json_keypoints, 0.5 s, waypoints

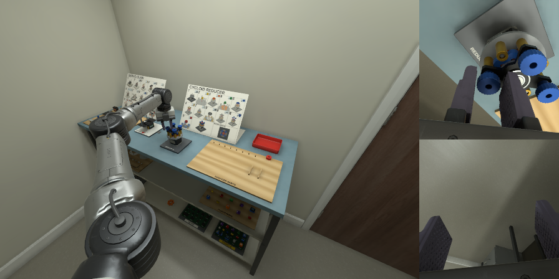R 377 -427 292, 0 0 -100, 0 -100 0, 94. L 19 878 133, 0 0 -100, 98 20 0, 29. Base. Head 84 35. Camera 169 88 583, 9 82 -57, 99 -10 0
{"right": {"points": [377.3, -426.6, 412.4, 377.4, -369.6, 292.4, 377.4, -483.6, 292.4]}, "left": {"points": [18.6, 877.4, 253.0, 42.7, 882.6, 133.1, -5.1, 872.8, 133.0]}, "base": [0.0, 0.0, 0.000], "head": [1.466, 0.610]}

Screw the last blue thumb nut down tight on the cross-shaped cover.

{"right": {"points": [377.3, -426.8, 411.9, 377.3, -369.8, 291.9, 377.3, -483.8, 291.9]}, "left": {"points": [18.9, 877.4, 252.5, 23.0, 897.3, 132.5, 14.3, 857.5, 132.5]}, "base": [-0.1, 0.0, 0.000]}
